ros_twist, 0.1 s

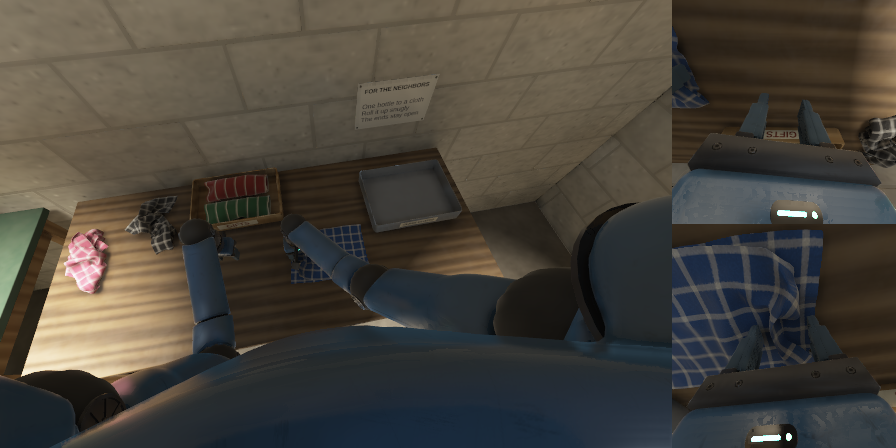R 478 39 20, 0 0 -100, 0 100 0, 62. L 482 271 117, 14 0 -99, 17 99 2, 43. Base. Camera 94 -13 928, 47 -9 -88, -19 -98 0

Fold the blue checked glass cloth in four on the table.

right_twist: {linear: {x: 0.002, y: -0.003, z: -0.023}, angular: {x: 0.00, y: 0.00, z: 0.00}}
right_gripper: {position: 0.062}
left_twist: {linear: {x: 0.000, y: 0.000, z: 0.000}, angular: {x: 0.00, y: 0.00, z: 0.00}}
left_gripper: {position: 0.043}
cmd_vel: {linear: {x: 0.000, y: 0.000}, angular: {z: 0.00}}
